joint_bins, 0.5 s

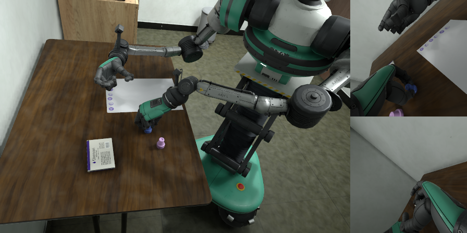R joints 3 26 29 95 106 -60 14, 510 -355 167, 32 95 -4, 95 -32 -1, 32, tips 16 15 108, 16 79 109, 6 44 74, -10 40 66, -22 39 59. L joints 78 -8 -93 67 48 -52 38, 475 -249 29, 0 0 -100, -67 74 1, 11, tips 15 -34 124, 23 -58 125, 6 -60 125, -10 -43 56, -22 -41 51. Torso joints 216. Camera 965 86 655, -65 -32 -69, -57 81 16

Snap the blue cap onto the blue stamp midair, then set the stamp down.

128 128 128 127 128 128 128 85 128 128 128 128 128 128 128 128 128 128 128 128 128 128 128 128 127 128 126 128 128 127 0 127 126 128 128 129 128 128 128 128 128 128 128 128 128 128 128
